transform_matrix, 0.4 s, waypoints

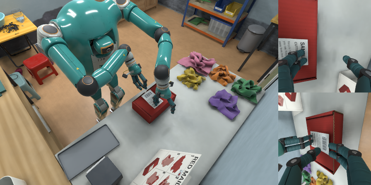R 434 26 907, 65 -1 -76, -76 2 -65, 19, tips 0 -18 146, 12 17 146, -12 18 146. L 605 17 884, 26 -1 -97, 97 -3 26, 94, tips 0 55 145, 12 -58 146, -12 -53 147. Base. Camera 823 -435 1633, -41 45 -79, 72 69 2
right matrix: -0.027 -0.760 0.649 0.434 -1.000 0.023 -0.015 0.026 -0.004 -0.649 -0.761 0.907; gripper: 0.019; thumb: 0.000 -0.018 0.146; index: 0.012 0.017 0.146; middle: -0.012 0.018 0.146
left matrix: 0.029 0.966 0.257 0.605 1.000 -0.026 -0.015 0.017 -0.008 0.257 -0.966 0.884; gripper: 0.094; thumb: 0.000 0.055 0.145; index: 0.012 -0.058 0.146; middle: -0.012 -0.053 0.147
base: 0.000 0.000 0.000

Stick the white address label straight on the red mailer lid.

right matrix: -0.026 -0.781 0.624 0.427 -1.000 0.021 -0.016 -0.028 0.000 -0.624 -0.781 0.929; gripper: 0.018; thumb: 0.000 -0.018 0.145
left matrix: 0.029 0.957 0.288 0.608 1.000 -0.025 -0.016 0.019 -0.008 0.288 -0.958 0.875; gripper: 0.079; thumb: 0.000 0.055 0.146; index: 0.012 -0.047 0.148; middle: -0.012 -0.053 0.146
